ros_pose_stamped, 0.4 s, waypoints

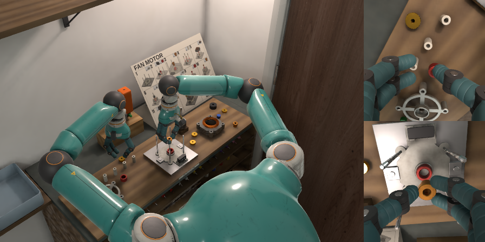R 509 -86 113, -1 2 -100, -17 98 2, 12, tips 0 -14 145, 12 15 146, -12 15 146. L 548 105 104, 2 3 -100, -75 -66 -3, 18, tips 0 18 145, 12 -17 147, -12 -17 146. Base. Camera -371 440 1046, 64 -42 -64, -56 -83 -1
right_pose: {position: {x: 0.5089, y: -0.0862, z: 0.1132}, orientation: {x: 0.086, y: -0.996, z: -0.012, w: 0.004}}
right_gripper: {position: 0.0124}
right_thumb: {thumb_x: 0.0000, thumb_y: -0.0144, thumb_z: 0.1455}
right_index: {index_x: 0.0115, index_y: 0.0148, index_z: 0.1462}
right_middle: {middle_x: -0.0115, middle_y: 0.0154, middle_z: 0.1464}
left_pose: {position: {x: 0.5477, y: 0.1049, z: 0.1040}, orientation: {x: -0.912, y: 0.411, z: 0.000, w: 0.018}}
left_gripper: {position: 0.0184}
left_thumb: {thumb_x: 0.0000, thumb_y: 0.0183, thumb_z: 0.1451}
left_index: {index_x: 0.0115, index_y: -0.0173, index_z: 0.1466}
left_middle: {middle_x: -0.0115, middle_y: -0.0171, middle_z: 0.1464}
base: {forward: 0.0000, left: 0.0000, turn_left: 0.000}

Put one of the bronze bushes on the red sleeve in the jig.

right_pose: {position: {x: 0.5089, y: -0.0853, z: 0.0944}, orientation: {x: 0.086, y: -0.996, z: -0.014, w: 0.002}}
right_gripper: {position: 0.0000}
right_thumb: {thumb_x: 0.0000, thumb_y: -0.0050, thumb_z: 0.1420}
right_index: {index_x: 0.0115, index_y: 0.0076, index_z: 0.1438}
right_middle: {middle_x: -0.0115, middle_y: 0.0083, middle_z: 0.1442}
left_pose: {position: {x: 0.5487, y: 0.1057, z: 0.1033}, orientation: {x: -0.912, y: 0.409, z: -0.001, w: 0.018}}
left_gripper: {position: 0.0187}
left_thumb: {thumb_x: 0.0000, thumb_y: 0.0186, thumb_z: 0.1452}
left_index: {index_x: 0.0115, index_y: -0.0170, index_z: 0.1462}
left_middle: {middle_x: -0.0115, middle_y: -0.0174, middle_z: 0.1465}
